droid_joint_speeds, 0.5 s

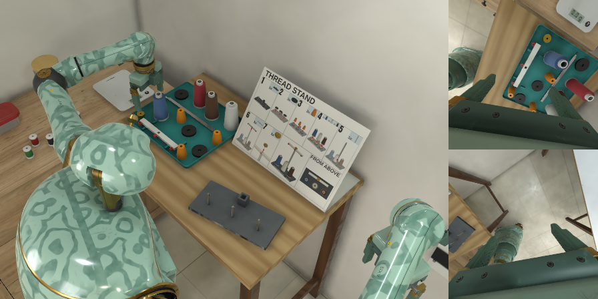R joints 119 50 -88 77 -136 143 153, 530 -355 325, 0 0 -100, 0 -100 0, 110. L joints 74 98 -58 100 135 -119 -15, 351 566 196, 0 0 -100, 86 51 0, 110. Torso joints 309. Base. Camera 6 -619 1236, 32 60 -73, 88 -47 0

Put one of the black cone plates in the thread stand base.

[0.00, -0.01, 0.00, -0.01, 0.00, 0.00, 0.00, 0.00, 0.00, -0.01, 0.00, -0.01, 0.00, 0.00, 0.00, 0.00, 0.000, -0.027, 0.111, -0.165]
